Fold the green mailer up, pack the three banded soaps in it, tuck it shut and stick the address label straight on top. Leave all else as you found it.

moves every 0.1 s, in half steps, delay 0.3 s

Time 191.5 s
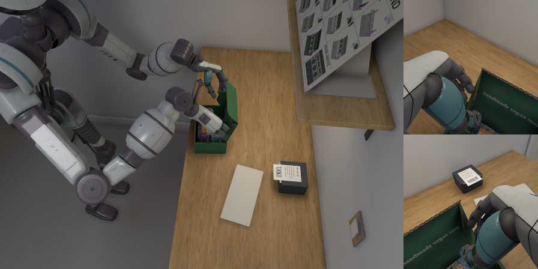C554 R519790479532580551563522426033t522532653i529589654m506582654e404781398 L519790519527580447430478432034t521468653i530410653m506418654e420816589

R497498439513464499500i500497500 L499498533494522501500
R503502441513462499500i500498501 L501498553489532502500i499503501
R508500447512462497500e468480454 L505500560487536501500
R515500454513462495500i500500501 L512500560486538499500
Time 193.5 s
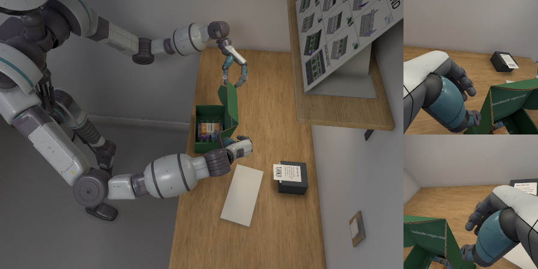C554 R534791457484563576599514509029t522533653i530583655m506583654e405775394 L536791537476563426403485518030t521467653i530417654m506417655e424806608

R504500519500496500500t500498500i500502500m500502500 L496500481497500499500t500502500i500498500m500498500
R506500538500492500500t500496500i500504500m500504500 L491500464497502499500t500504500i500496500m500496500
R509500551503490501500 L493502456497506499500t500503500
R506500545503490501500 L496500458497508499500
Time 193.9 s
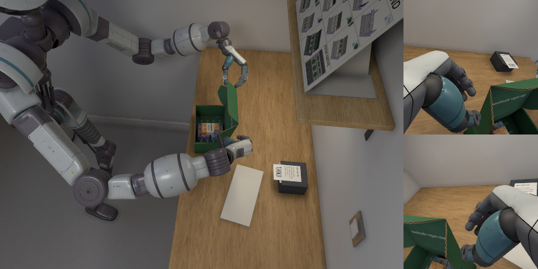C554 R534792457484563576599514509029t522533653i530583655m506583654e405775394 L536791537476563426403485518030t521467653i530417654m506417655e424806608

R503500545503490501500 L495502459497508499500
R499500542502492499500 L490500462498506497500
R493498539501494495500 L476496475498504485500t501500500
R481498532500494488500t500501500e486512496 L460496486501504474500
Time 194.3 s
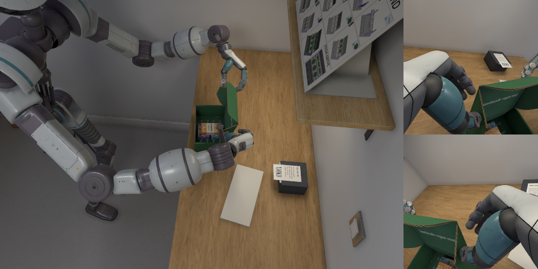C554 R535791466479562576598514516037t521529653i530587655m506587654e410775399 L535791529474562426403486522037t521471653i530413654m506413655e425807604

R467498519499496478500 L449500495501502467500
R454496508498498469500t501502500 L446500499501502462500
R446502503499500463500t501502500 L446508499500502461500i500501500
R445504502498500462500t502502500 L448512498500500461500
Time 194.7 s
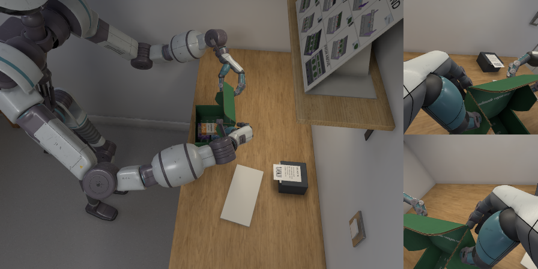C554 R534792474477562575597511521039t521528653i530587655m506587654e410777401 L530791523477564427403496526037t521470653i530413654m506413655e421810603

R448510502498500462500 L451518499500500461500
R449516504498500462500 L451522499500500461500t501501501i500502501
R451520503497500460500 L453528499500500461500e407534496
R452524505497500460500t502500500 L456532500500500461500e409530495
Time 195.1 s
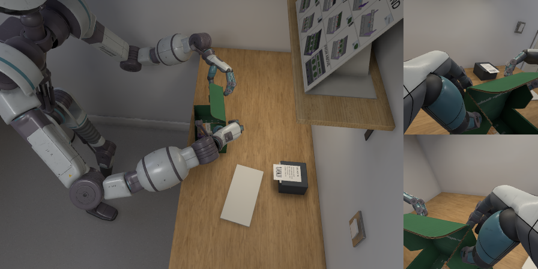C554 R524792474493568573597487522037t520530653i530587655m506587654e397786395 L520792523496569427406522526037t521471653i530413654m506413655e405818606

R456528505498500462500 L461534500500500461500t501500500i500502499e410522497
R459532505498500462500 L465536500501500462500e418514502
R464532502498500462500t502499501 L474530499500500472500i499502499
R470536504499500466500 L483526498501500481500t501499500i499503499
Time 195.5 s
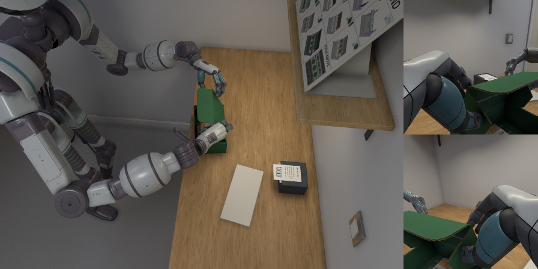C554 R515795474513569571589460522036t521531653i530587655m506587654e381796392 L512797524516568428416548526038t521472654i530412656m506413655e386825606

R480524502500500477500t502499501
R492514502500500488500t502499500 L500508500t501499499
R498508501
Ri499498499
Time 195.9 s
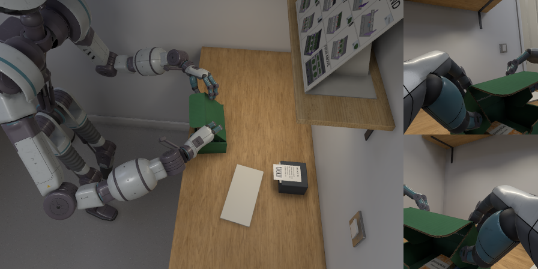C554 R508802475531564570575438523037t521530654i530587655m506587654e367807396 L506802524531563429428565526038t522471654i529413655m506413655e373827607

Ri499497499 Lt500498500i501501500
Rt500500499
R501502502
R503502501498498501500i500496500 L503498501t500501500i500498500m500497500
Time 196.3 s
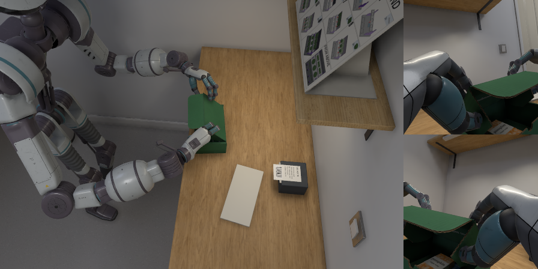C554 R507803475535562570572434523038t523529654i530589655m506587654e364809398 L506803524532563429429565526038t522472653i529414654m506413655e372827607

R505498497488488500500t500504500i500497500 L506494503499500498500t499505500i500493500m500494500
R507496496477478500500t500511499i500493499m500497500 L510490513t499510500i500489500m500491500
R510494494472474500500t501518497i500489498m500495499 L510488529t500513499i500489500m500490500
R509496495475476501500t501514497i500489497 L508488546501500502500t500512499
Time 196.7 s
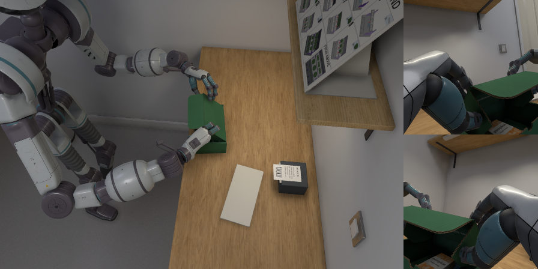C554 R507803475534563570572434524038t522529653i530588655m506587654e364809398 L506803524531563429429565526038t522472653i530414654m506413655e372827607

R504496495485484502500t501506499i500491498m500497499 L505488553500498504500t500506500
R501498497492492502500t500498501i500494499m500499500 L500484548499494510500t500500501
Rt500496501i500496500m500500501 L499478531497486518500t500497501
Rt500496501i500498500m500501501 L500472512496480525500
